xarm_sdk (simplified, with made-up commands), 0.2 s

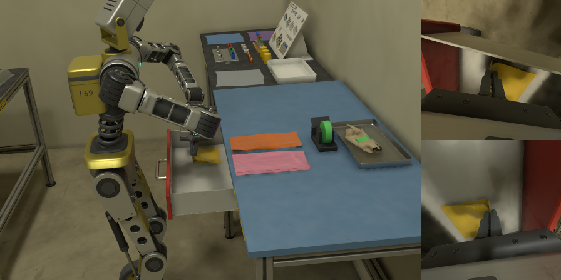R 276 93 810, -10 19 -98, -99 2 10, 2. L 279 180 810, -10 -10 -99, 99 -2 -10, 4. Base. Camera 239 -1640 1713, 6 90 -44, 99 -9 -6
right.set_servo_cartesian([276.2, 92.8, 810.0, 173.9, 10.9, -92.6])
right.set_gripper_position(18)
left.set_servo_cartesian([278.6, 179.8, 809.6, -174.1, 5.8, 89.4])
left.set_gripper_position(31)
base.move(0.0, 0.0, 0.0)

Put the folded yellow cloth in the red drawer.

right.set_servo_cartesian([264.8, 92.6, 800.0, 172.8, 11.0, -92.8])
right.set_gripper_position(0)
left.set_servo_cartesian([266.3, 180.2, 799.5, -173.3, 5.8, 89.5])
left.set_gripper_position(5)
